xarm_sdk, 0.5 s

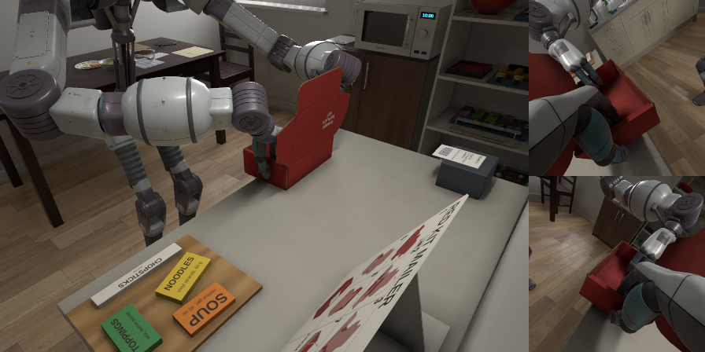R 690 -39 43, -1 -3 -100, -13 99 -3, 13, tips 22 44 152, 30 78 154, 6 77 153. L 682 164 27, -1 7 -100, 0 100 7, 55, tips 21 -20 153, 30 -96 155, 6 -95 154. Base. Camera 1247 -659 565, -57 61 -54, 74 67 -2
right.set_servo_cartesian([690.4, -39.1, 42.6, -178.5, -0.9, -172.3])
right.set_gripper_position(91)
right.move_thumb(22.3, 44.2, 151.6)
right.move_index(29.8, 77.9, 154.2)
right.move_middle(6.3, 76.8, 153.0)
left.set_servo_cartesian([682.3, 163.8, 26.6, 176.0, -0.5, 179.9])
left.set_gripper_position(391)
left.move_thumb(21.3, -20.4, 153.3)
left.move_index(29.7, -95.7, 155.0)
left.move_middle(6.3, -95.3, 154.3)
base.move(0.0, 0.0, 0.0)

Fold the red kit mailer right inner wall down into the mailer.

right.set_servo_cartesian([691.8, -37.6, 44.4, -178.3, -0.9, -172.2])
right.set_gripper_position(0)
right.move_thumb(25.9, 75.1, 139.5)
right.move_index(29.0, 52.6, 146.1)
right.move_middle(5.9, 66.0, 150.1)
left.set_servo_cartesian([679.8, 169.4, 9.6, 173.2, -0.6, 179.5])
left.set_gripper_position(365)
left.move_thumb(21.4, -20.7, 153.3)
left.move_index(30.7, -90.5, 154.9)
left.move_middle(5.9, -96.0, 154.6)
